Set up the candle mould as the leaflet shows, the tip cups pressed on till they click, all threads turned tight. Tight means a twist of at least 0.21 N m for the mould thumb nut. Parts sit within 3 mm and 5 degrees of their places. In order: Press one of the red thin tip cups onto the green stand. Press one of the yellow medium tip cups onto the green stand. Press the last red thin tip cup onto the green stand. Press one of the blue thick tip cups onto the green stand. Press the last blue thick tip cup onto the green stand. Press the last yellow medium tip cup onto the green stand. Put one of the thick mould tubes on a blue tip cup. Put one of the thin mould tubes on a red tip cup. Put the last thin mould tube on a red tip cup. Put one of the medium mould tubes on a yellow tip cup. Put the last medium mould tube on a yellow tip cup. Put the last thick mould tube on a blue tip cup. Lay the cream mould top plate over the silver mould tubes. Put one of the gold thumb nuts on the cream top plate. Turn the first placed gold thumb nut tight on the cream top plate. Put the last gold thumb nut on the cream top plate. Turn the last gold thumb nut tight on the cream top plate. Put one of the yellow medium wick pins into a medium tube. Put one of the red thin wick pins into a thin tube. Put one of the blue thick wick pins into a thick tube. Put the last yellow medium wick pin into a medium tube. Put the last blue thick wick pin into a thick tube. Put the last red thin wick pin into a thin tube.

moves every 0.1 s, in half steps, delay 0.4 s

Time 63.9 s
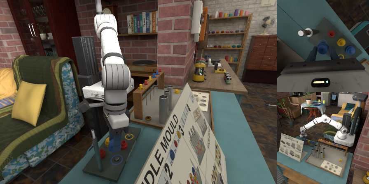C523 R474589341488599494456500590041e462492426

hold
R500506500
R500514500
R500518500
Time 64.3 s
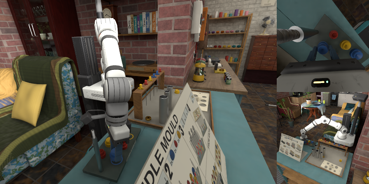C523 R474595341488599494456500590041e462494425

R500518500
R500516500
R500518500
R500522500
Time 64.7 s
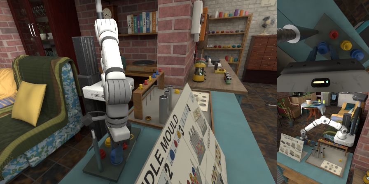C523 R474597341488599494456500590041e462495424

R500528500
R500528500
hold
hold
